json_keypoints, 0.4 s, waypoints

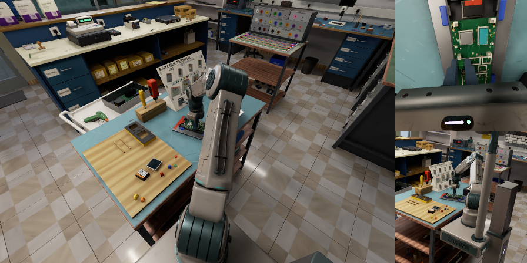R 493 -385 52, 0 0 -100, 38 -92 0, 12. Base. Camera -18 93 704, 51 -49 -70, -69 -72 0
{"arm": {"points": [493.1, -384.5, 172.2, 486.7, -370.0, 52.2, 499.1, -400.0, 52.3]}, "base": [0.0, 0.0, 0.000]}

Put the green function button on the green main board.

{"arm": {"points": [493.2, -384.6, 172.1, 484.7, -365.0, 52.0, 501.3, -405.2, 52.1]}, "base": [0.1, 0.0, 0.000]}
